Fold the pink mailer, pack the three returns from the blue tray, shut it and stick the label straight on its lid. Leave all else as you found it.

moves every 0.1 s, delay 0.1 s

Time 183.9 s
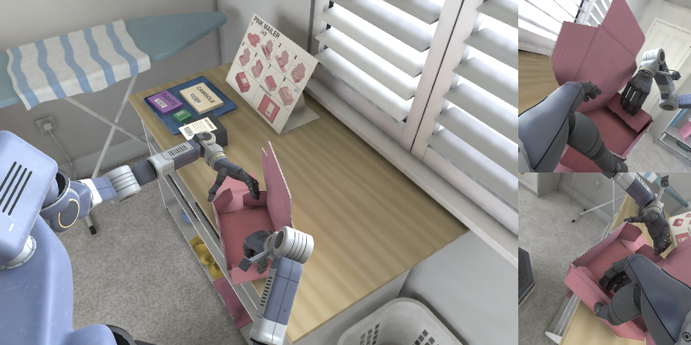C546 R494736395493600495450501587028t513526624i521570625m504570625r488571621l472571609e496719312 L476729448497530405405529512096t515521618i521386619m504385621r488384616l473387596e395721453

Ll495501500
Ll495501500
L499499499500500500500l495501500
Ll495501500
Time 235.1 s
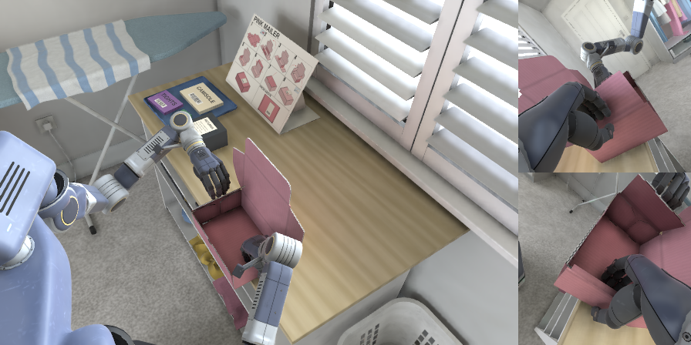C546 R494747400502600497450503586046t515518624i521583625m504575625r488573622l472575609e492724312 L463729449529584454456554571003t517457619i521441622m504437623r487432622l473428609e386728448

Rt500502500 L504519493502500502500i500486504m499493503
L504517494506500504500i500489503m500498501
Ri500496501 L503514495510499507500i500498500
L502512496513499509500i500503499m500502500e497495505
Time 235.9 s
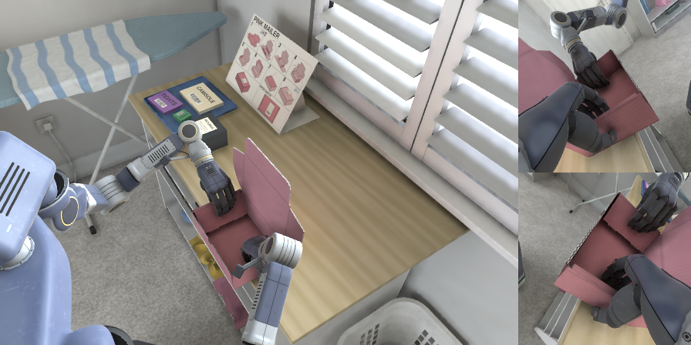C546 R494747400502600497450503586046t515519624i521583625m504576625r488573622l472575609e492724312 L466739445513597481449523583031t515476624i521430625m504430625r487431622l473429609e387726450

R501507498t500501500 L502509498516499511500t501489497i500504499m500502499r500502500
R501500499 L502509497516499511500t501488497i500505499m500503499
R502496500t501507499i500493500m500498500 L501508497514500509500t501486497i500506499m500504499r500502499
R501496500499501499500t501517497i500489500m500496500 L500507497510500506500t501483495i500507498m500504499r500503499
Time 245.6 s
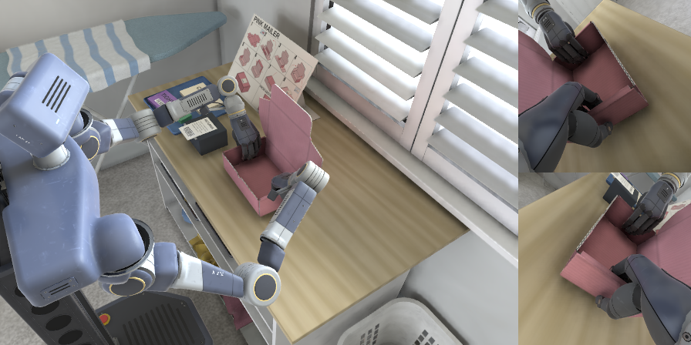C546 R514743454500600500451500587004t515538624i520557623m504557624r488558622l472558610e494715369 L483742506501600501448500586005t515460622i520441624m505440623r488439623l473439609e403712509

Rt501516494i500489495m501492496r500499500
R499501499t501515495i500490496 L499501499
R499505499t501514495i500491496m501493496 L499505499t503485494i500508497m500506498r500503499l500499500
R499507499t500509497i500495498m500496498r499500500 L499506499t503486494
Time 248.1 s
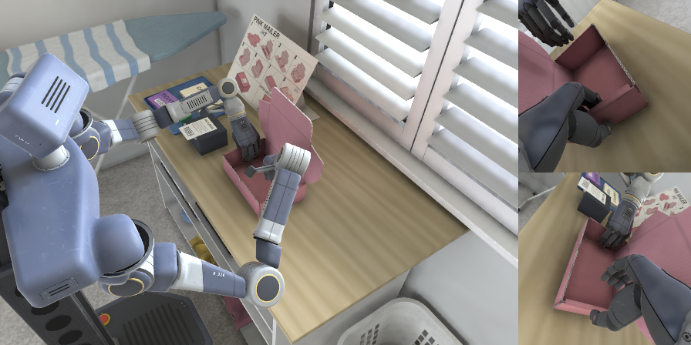C546 R504723456501600502479498598053t515513624i521581625m504581625r488581621l473584610e495714368 L483743506501600501448500586005t515460622i521441624m505440624r487439623l473439610e402713509

R472496514501518500500
R475497516502518500500
R479498516502518500500t500497500i500503500m500503500r500503500l500502500
R482498514502517500500
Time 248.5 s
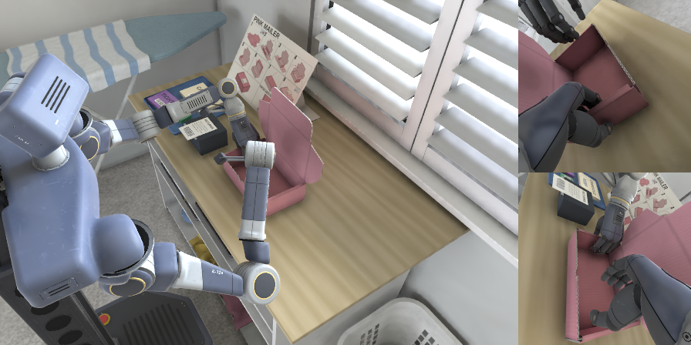C546 R492721463502600504506496600053t515513624i521581625m504581625r488581621l472584610e493716373 L483743506501600501448500586005t515460622i521441624m505440624r487439623l473439610e402713509

R484499512501516500500t500495500i500505500m500504500r500505500l500504500
R484500513501516500500i500503500m500503500
R482500514502516499500t500495500i500505500m500505500r500505500l501502500
R480500515502515499500i500503500l500503499
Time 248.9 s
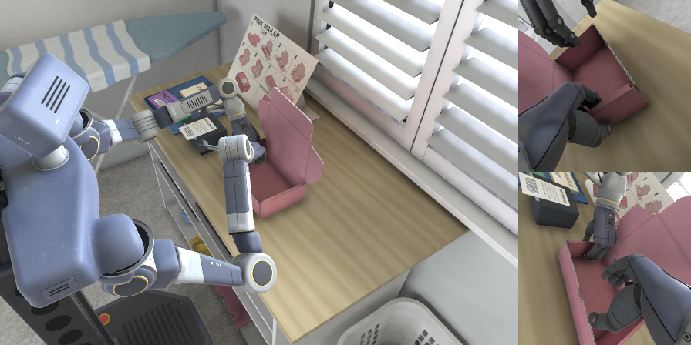C546 R485721469504600505531494595063t515508624i521586626m504586625r488586622l472589609e491716381 L483743506501600501448500586005t515460622i521441624m505440624r487439623l473439610e402713509

R479500516501515500500t500495500i500505500m500505500r500505500l500505498e494494524
R478502516501516500500e492492526
R478501517501516500500t500495500i500505500m500505500r500505500l500505498
R478501517501515500500
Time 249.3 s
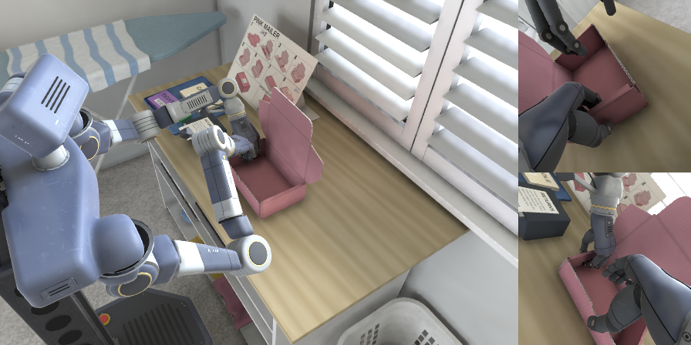C546 R476722477506600506553492584074t515503624i521591626m504591625r488592622l473591608e487713393 L483743506501600501448500586005t515460622i521441624m505440624r487439623l473439610e402713509

R478502516502515500500t500495500i500504500m500505500r500504500l499506498
R478502514502515500500i500503500r500503500
R480503514501514499500t500497500i500503500m500503500r500503500l499503498
R485507515501511499500l500502499
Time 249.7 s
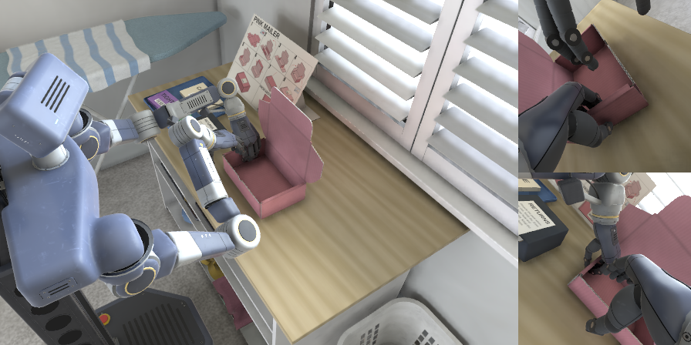C546 R467722484507600507571490570084t515497624i521596626m504597625r488597622l472597606e479711405 L483743506501600501448500586005t515460622i521441624m505440624r487439623l473439610e402713509

R491510514501506500500
R497513508
R500515503
R501513501
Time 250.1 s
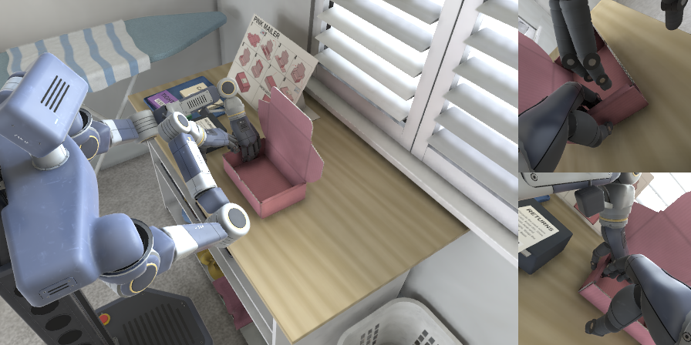C546 R463728490508599506576490564086t515496624i521598626m504598625r488598622l472599605e476712407 L483743506501600501448500586005t515460622i521441624m505440624r487439622l473440610e402713509

R501511500e502503497
R500510499
R500512498
R501516498
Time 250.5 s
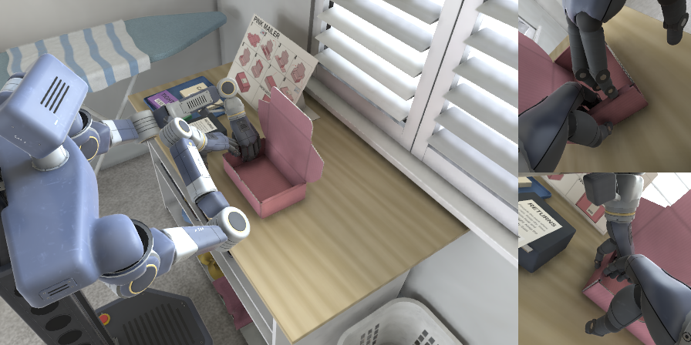C546 R463731490509599508576487564087t515496624i520599625m504598625r488598622l472599605e476713406 L483743506501600501448500585005t515460622i521440624m505440624r487439622l473440610e402713509

R501518499
hold
R502515498i501493501
Ri501490502
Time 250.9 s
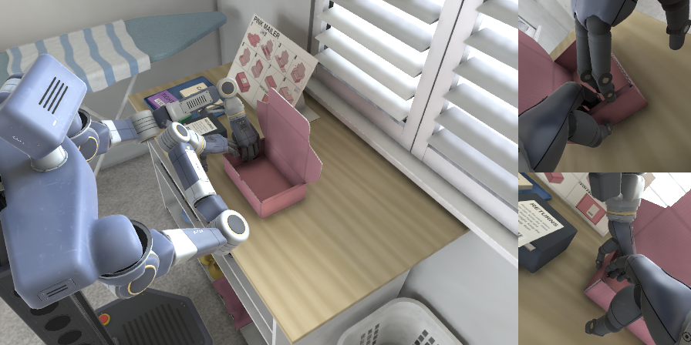C546 R463732490511599511576484564090t515496624i520605624m504598625r488598622l472599605e476715405 L483743506501600501448500585005t515460622i521440624m505440624r487439622l473440610e403713509

Ri501488503
R502512497495501504500i501486503
Ri500484503
R501512497i499483504 Li499508497m500506497
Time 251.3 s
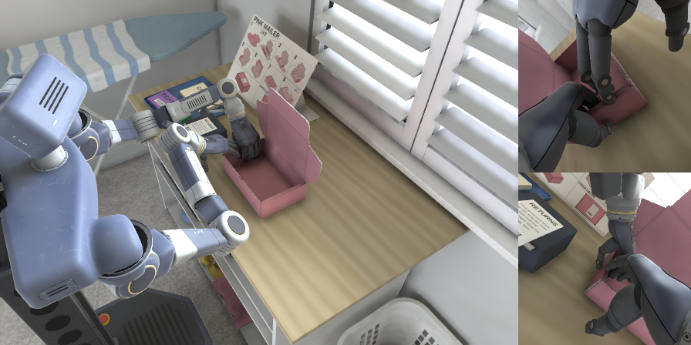C546 R464733491512599511576484563090t515496624i523605623m504598625r488598622l472599605e476715405 L483743506501600501448500586005t515460622i521440624m505440624r487439622l473440610e403713509

R500507497i498481504 Lt503480491i499513495m500508496r501503499
R499495496i498480504 Lt505468481i499520491m500512494r501505499
R498483495496499503500t500508500i498496502m500493500r500494500l500497501 L500500499i500519491r501504499
R499479493499495502500t500513500i498497500m500488500r500488500l500493503 Lt504473485i501516493m500510495
R504481489503491500500t500506500i500495499m500489500r500489500l500499501 Lt502484492i501510496m500506497r500502499
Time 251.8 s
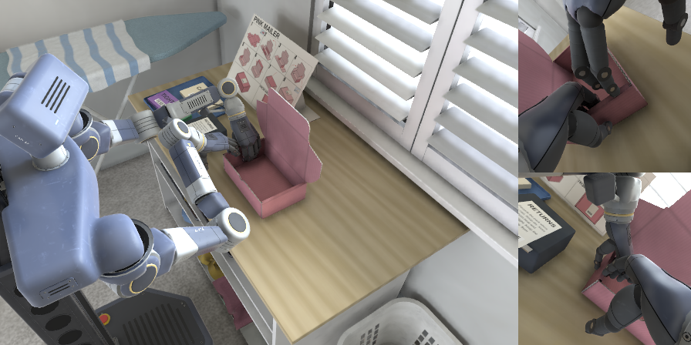C546 R463728490510599509575487565079t515501624i521596626m504593625r488594622l473596606e477712406 L483744506501600501448500586003t515459621i520441624m505440623r488440623l473440610e402713509

R512488482506487499500t500505500i500491499m500495500r500495500l500495502e520508471 Lt500497499i498502499m500501499r500501500
R518493474507485499500t500503500i500498500r500499500l500494502e523515457 Lt500501500i498500500m500499500r500499500l500499500
R523495468508484499500t501517500i500498501m500496500r500499500l500493502e520520446 L501499498t500501500i499498500m500498500r500498500l500497500
R526496465508484498500t500501500i500499500m500499500e514523440 Li499500500m500499500r500499500l500498500
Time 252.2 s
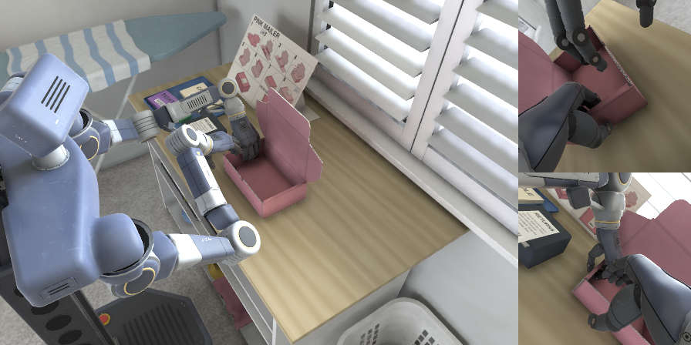C546 R469723481508598520560479577064t515509624i521590626m504586625r488586622l473590609e485719388 L483744506501600501448500586007t515461622i519440624m504439624r488439623l473439610e402713509

R526497464508484498500t501510500i500491500m500497500e506522437 Lt500501500i500499500m500499500r500498500l500498500
R526497465508484498500t500495500i500502499m500499500r500498500l500499500e499520438 L499493499t500503500i499496500m500497500r500496500l500496500
R525497468507485498500i500497500l500498500e494517444 L499477498t500503500m500498500
R523498470507486499500t500502500m500498500r500496500l500496500e491513451 L498463498t500505500i500497500r500495500l500496500
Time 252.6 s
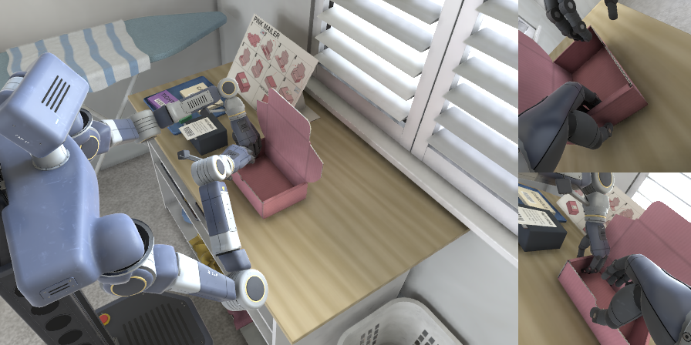C546 R481722466505594534539467586055t515515624i521587626m504583625r488585622l473586609e485728361 L483741506500600501448499585012t515464622i518436624m504436624r488436623l473435610e403711509

R522498472507486499500t500501500i500499500r500498500l500499500 L498459498t500506502m500498501r500496499l500496500
R523499472507486498500t500503500i500496500m500495500r500495500l500496500 L495465502500497500500t500512502i501493501m500492501r500492499l500491500
R523499472507486498500 L486478512500490500500t500519502i502485501m500484501r500488500l500487500
R522499473507486498500t500503500i500496500m500495500r500495500l500496500 L478490521500484500500t500525501i502478501m500478501r500481500l500480499
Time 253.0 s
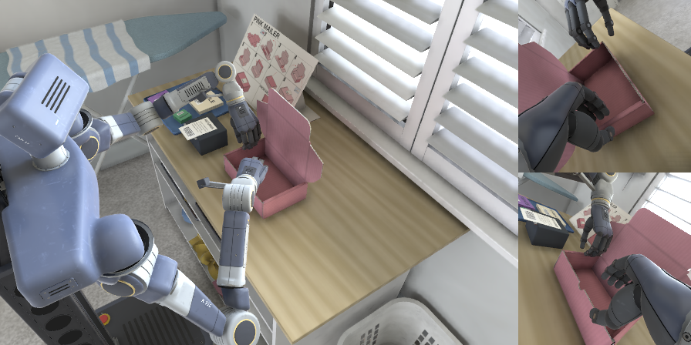C546 R491721454499590544519457588051t515515624i521583626m504579625r488580622l473582609e480731344 L481725507501600501445499583028t514474624i519431625m504430625r488428622l473427610e402706512

R522498474507486498500i500495500r500496500l500496500 L476494525499482499500t500527500i502475500m500475500r500476500l499478496
R522498474506486498500t500504500i500495500m500495500r500495500l500496500 L477494526499482499500t501526499i501478499m500474500r500478500l499479493e474504505
R522499473506486498500t499504500i500495500m500497500l500496500 L478495525500482500500t501523495i501475493m500477496r500476495l500481490
R523499473507486499500t499504500i500494500m500495500r500495500l500496500 L480496526500482500500t499519492i500480491m500480492r500483494l500482488
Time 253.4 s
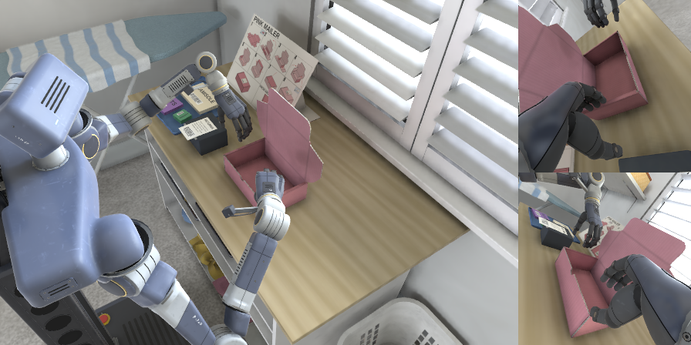C546 R501720443492585552499447585041t516519625i521577626m504574625r488574622l473577609e476731336 L471722518501600500424501565094t515508624i521400625m504398625r488400622l472400605e390709514

R523499474507486499500t500504500i500494500m500497500l500496500 L481498528500482499500t498513493i500487493m500487494r500488494
R523499474507486498500t501509498i500494499m500497499r500495500l500495500e509491498 L481499530500482499500t500508495r500492496l499494495
R523500475507485498500t500501500i500497500m500498500r500498500l500499500e513489499 L482500532500482500500t501503498m500498499
R519500478506488498500t500506499i500495499m500498500r500498500l500497500e513490502 L484500534500482500500
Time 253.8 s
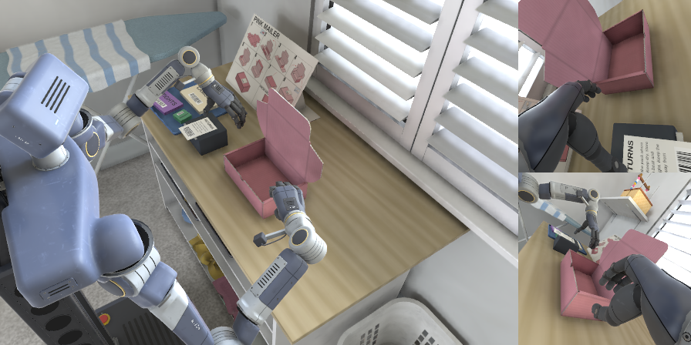C546 R511720431482579559480439576028t515526624i521569625m504570625r488569622l473572609e479728335 L463722532502600500409502541096t514524616i521383617m504382619r488383615l472385594e382711515

R509499489503494499500t502520494i500488497m500494498 L486500535500482500500
R501499497t500501500i500499500m500499500 L486500536500482500500
Rt499494502 L486500536501482499500
R499500500500500500500 L487500536501483499500e492494503
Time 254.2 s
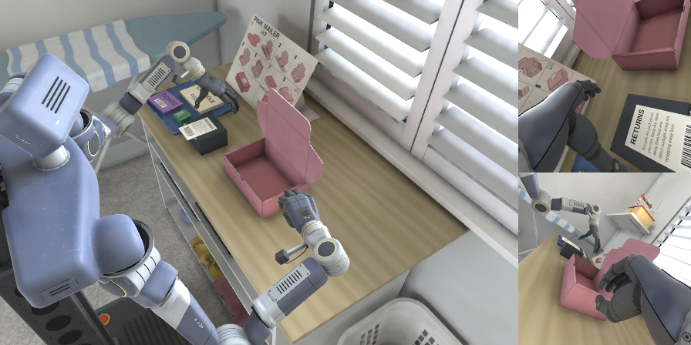C546 R514719427477576560473436572016t516534622i521564624m504566624r488568622l473570609e481727335 L457722548502600500401502514096t515524616i521383617m504382618r488381615l472385594e378710515

L488500536500483500500
L488500536500482500500
L488500536501482499500
L487500536501482499500
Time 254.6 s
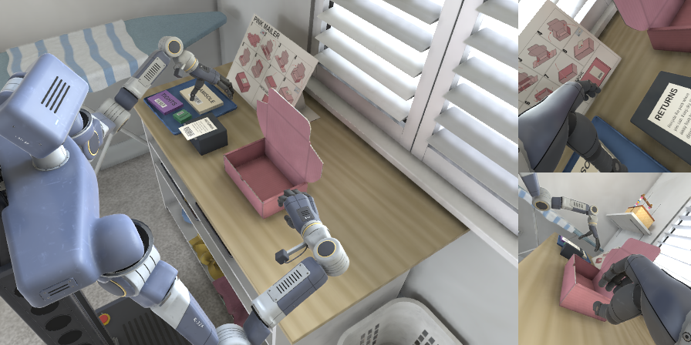C546 R514720427477576560473435572025t515527624i521567625m504567625r488568622l473570609e481727336 L452723565502600501401503487096t515524616i521383617m504382618r488381615l472385594e376707517

L486500534500482500500
L485502534500482500500
L482506536501483499500
L480511537501485499500e498492503
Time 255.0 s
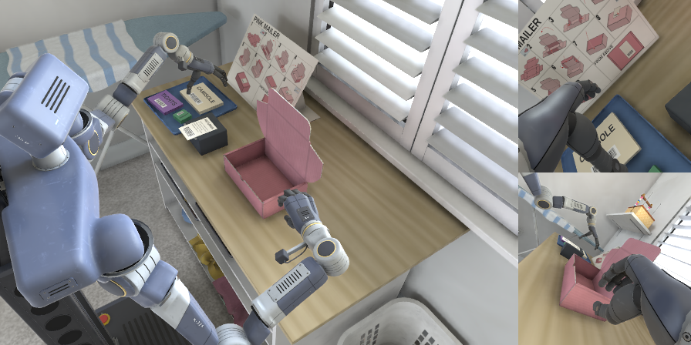C546 R514720427477576560473436572025t515527624i521567625m504567625r488568622l473570609e481727336 L446724581503600501408503460096t515524616i521383617m504382618r488381615l472385594e376705518

L480518537501487500500
L483519530501489500500
L491511514
L498502503
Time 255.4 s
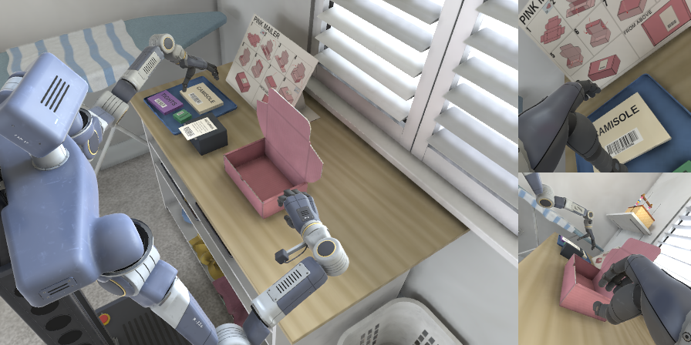C546 R514720427477577560473436572025t515527624i521567625m504567625r488568622l473570609e481727336 L439731596503600502417503444096t515524616i521383617m504382618r488381615l472385594e376702519

hold
L500498498500500500500
hold
hold
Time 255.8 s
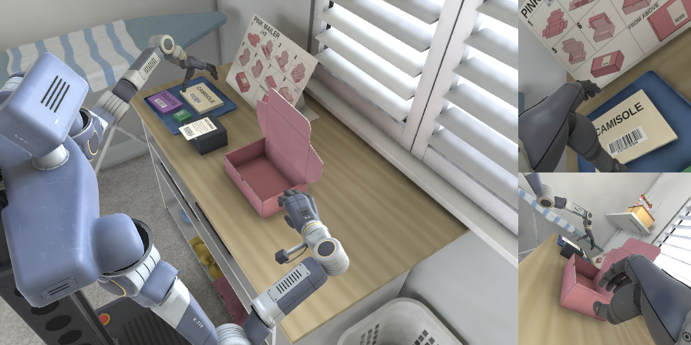C546 R514720427477576560473436572025t515527624i521567625m504567625r488568622l473570609e481727336 L439731596503600502417504444096t515524616i521383617m504382618r488381615l472385594e376702519

R499499499
L500498498
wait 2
L500518500500500501500
L501535501499500502500
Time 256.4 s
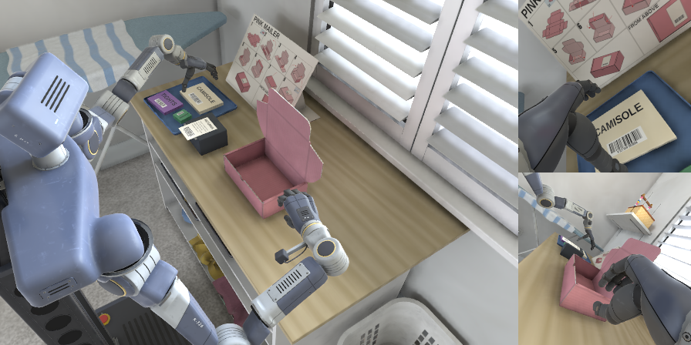C546 R514719427477576560473436572025t515527624i521567625m504567625r488568622l473570609e481727336 L439732596503600502417504444096t515524616i521383617m504382618r488381615l472385594e377703518

R500499499 L502532500
L501519499
L499514499
L499513498
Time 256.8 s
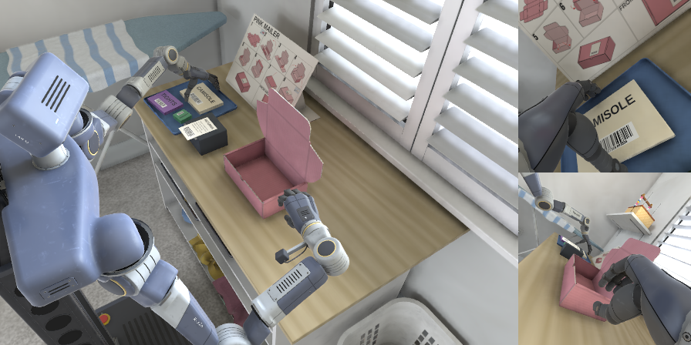C546 R514719427477576560473436572025t515527624i521567625m504567625r488568622l473570609e481727336 L439744596501600501417501444096t515524616i521383617m504382618r488381614l472385594e378707517

L499508498
hold
hold
Lt500498501i500502502m500503502r500503502l500502502
Lt500497501i500499500m500501500
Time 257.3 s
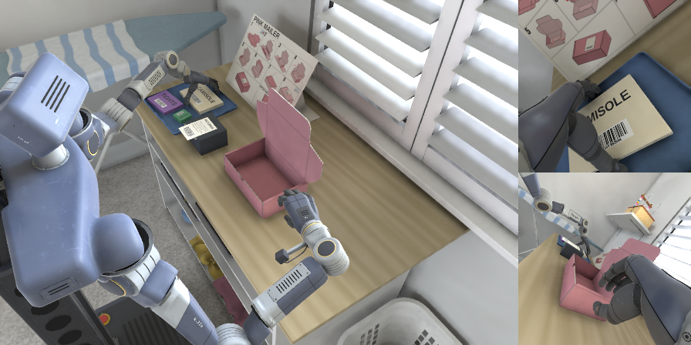C546 R514719427477576560473436572025t515527624i521567625m504567625r488568622l473570609e481727336 L439748596501600501417502444096t515524616i521383617m504382618r488382615l472385594e378708516

Lt500493503i500502501m500501501
Lt500499501i500501500
Lt500499501i500503502m500501501
Lt500496501i500504502m500502500
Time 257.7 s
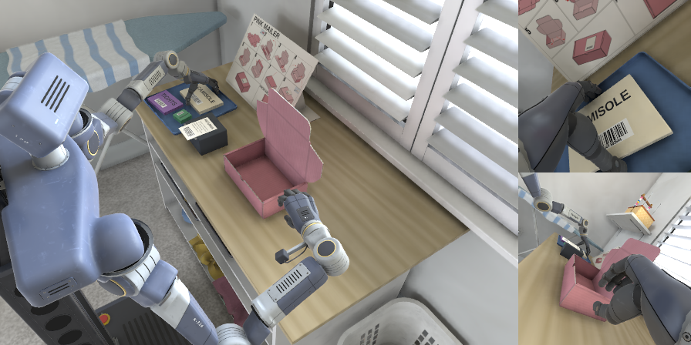C546 R514719427477576560473436572025t515527624i521567625m504567625r488568622l473570609e481727336 L439748596501600501417502444096t515519619i521385618m504383619r488384616l472387596e378708516

Li500504502m500502501r500502501l500502502
Lt500502500i500501501m500502502
Lt500502500i500499500m500499500r500504503l500505503
Lt500497501i500502501m500501500r500500501l500501500
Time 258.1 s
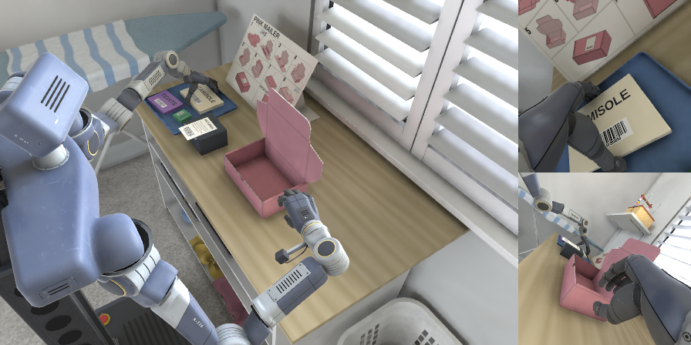C546 R514719427477576560473436572025t515527624i521567625m504567625r488568622l473570609e481727336 L439748596501600501417502444096t515518619i521387620m504386621r488386617l472389598e378708516

Lt500493502i500504501m500502500r500502501l500501501
Lt500501500i500499500m499500500
Lt500498501i501500500m500500501r500504502l500503503
Lt500494502i500503501m500501501r499500500l500501500
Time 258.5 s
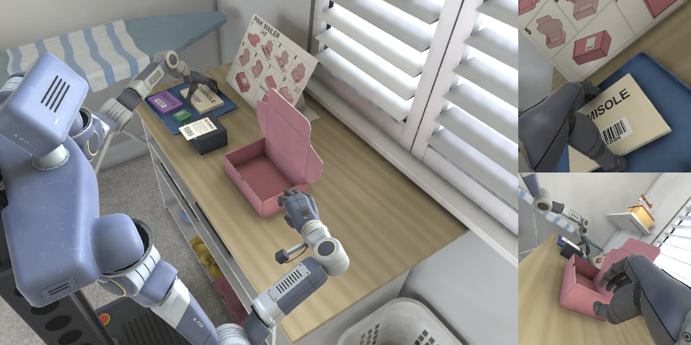C546 R514719427477576560473436572025t515527624i521567625m504567625r488568622l473570609e481727336 L439748596501600501417502444096t515516620i521388620m504386621r488388619l472391599e378708516

Lt500491503i500505502m500503501
Lr500502501l500502501
Li500504502
L499500499i500505502m500502501r500503502l500503502
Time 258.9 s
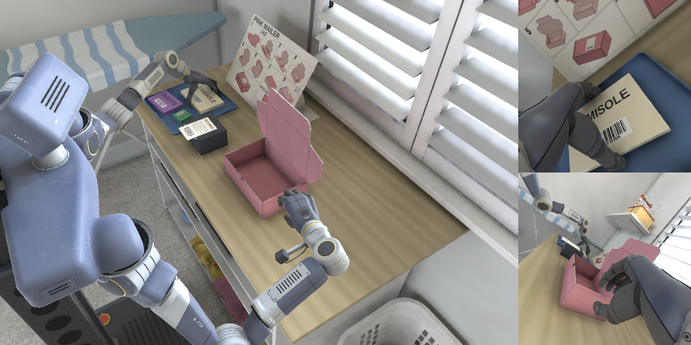C546 R514719427477576560473436572025t515527624i521567625m504567625r488568622l473570609e481727336 L439747596501600501417501444096t515513622i521390621m504389622r487390620l472393600e378708516

Lt500493502i500506502r500502501l500502502
hold
L499499499t500492502m500501500r500503501
L499496499
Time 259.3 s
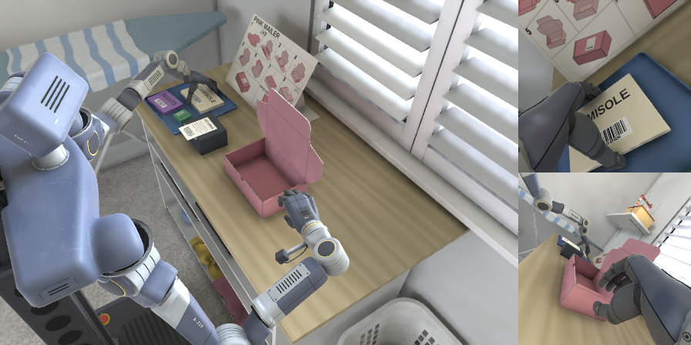C546 R514719427477576560473436572025t515527624i521567625m504567625r488568622l473570609e481727336 L439747596501600501417501444096t515513622i521391622m504390622r487391621l472395602e378708516

L499491499i500506502m500501501
L500480499
L500471499
L500464499e497484506
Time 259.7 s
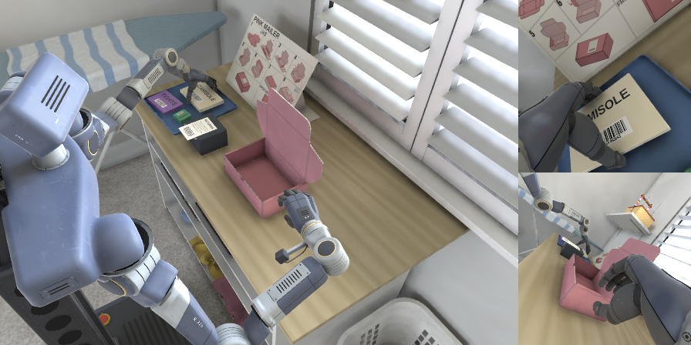C546 R514719427477576560473436572025t515527624i521567625m504567625r488568622l473570609e481727336 L439742596501600501417502444096t515512622i521390622m504390623r487391621l472396602e378705517

L499463499
L499475498
hold
L500499499
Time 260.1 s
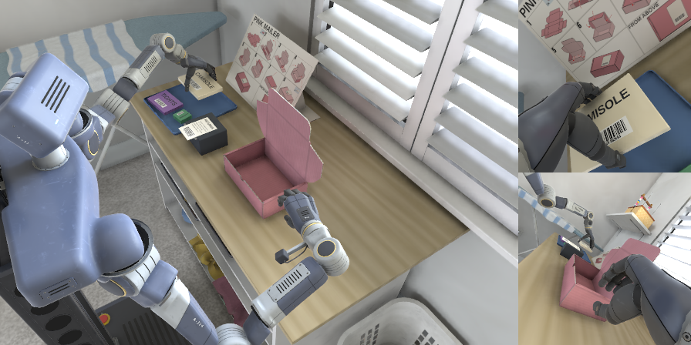C546 R514719427477576560473436572025t515527624i521567625m504567625r488568622l473570609e481727336 L439730596501600501417502444096t515512622i521390622m504390623r487391621l472396602e377701519

hold
hold
hold
L510486482
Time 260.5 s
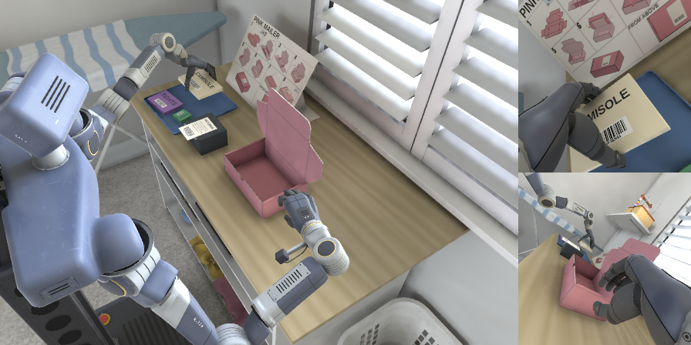C546 R514719427477576560473436572025t515527624i521567625m504567625r488568622l473570609e481727336 L439730596501600501417502444096t515512622i521390622m504390623r487391621l472396602e377701519

L520476464
L523479454500501500500
L522487451e496514494
L521494449500501500500e496515493
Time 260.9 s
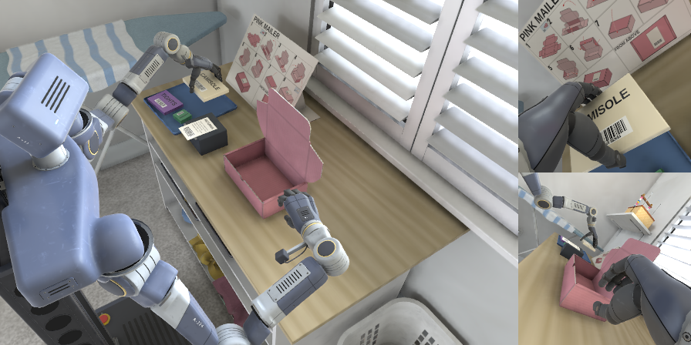C546 R514719427477576560473436572025t515527624i521567625m504567625r488568622l473570609e481727336 L448722578501600501417502445096t515512622i521390622m504390623r487391621l472396602e375707517

L519498448
L516499447t498494501m500502500
L515499446499501499500
L516499446
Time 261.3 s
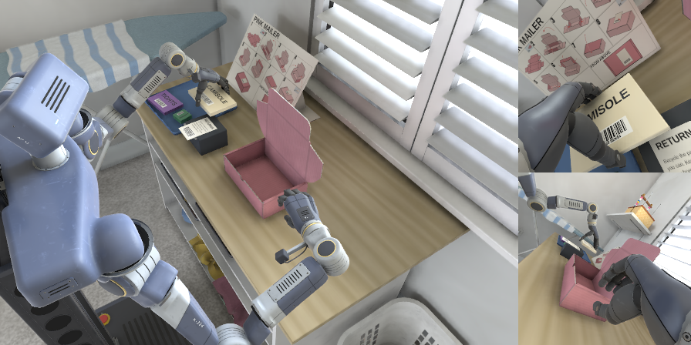C546 R514719427477576560473436572025t515527624i521567625m504567625r488568622l473570609e481727336 L456722554502600502416502445096t515511622i521390622m504390623r487391621l472396602e374715513

L516499447500502500500e506508495
L518499448e509505497
L520499449e516504497
L524499451499501500500e522502498
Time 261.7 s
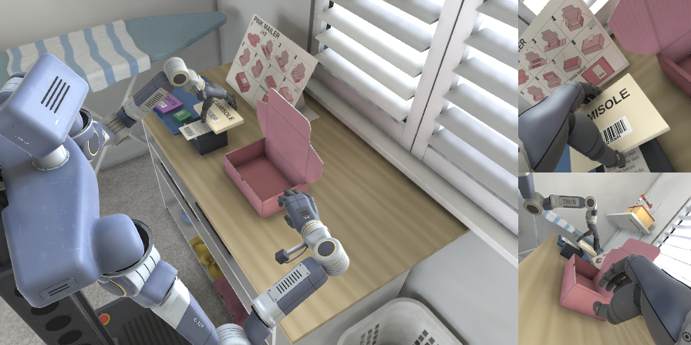C546 R514719427477576560473436572025t515527624i521567625m504567625r488568622l473570609e481727336 L464722531502600502415502447096t515511623i521390621m504390623r487391621l472396602e378718510

L527499453e526499499
L529499454e530497499
L531500454i500507503e533495498
L532500455e535493497
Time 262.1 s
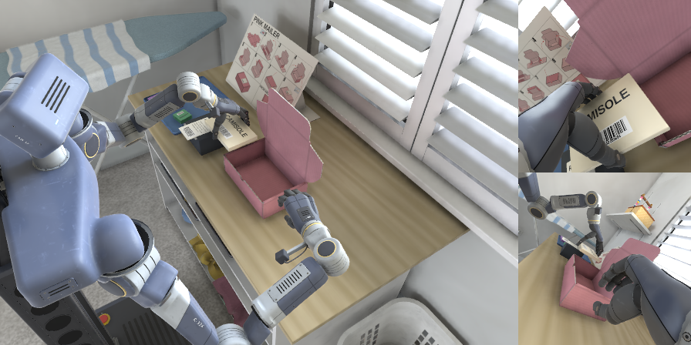C546 R514719427477576560473436572025t515527624i521567625m504567625r488568622l473570609e481727336 L477722510502600501415502447096t515511623i521390622m504390623r487391621l472396602e391717509

L532500456
L532500456
L532501457500501500500
L533502458e537490486
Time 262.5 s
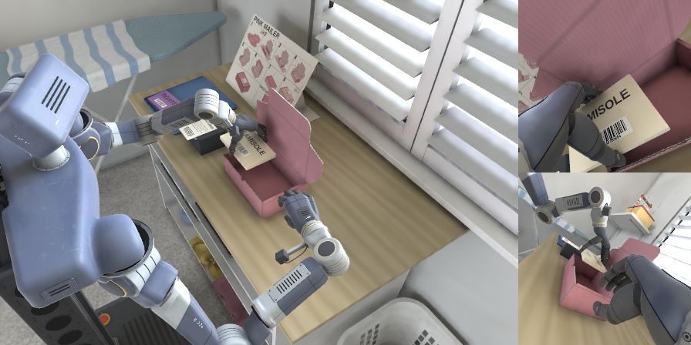C546 R515719427477576560473436572025t515527624i521567625m504567625r488568622l473570609e481727336 L491723490501600501415501448096t515511623i521390622m504390623r487391621l472396602e408714505

L532506461e533491485
L522517475e517502488
L510531491e498514492
L502543500e486522493
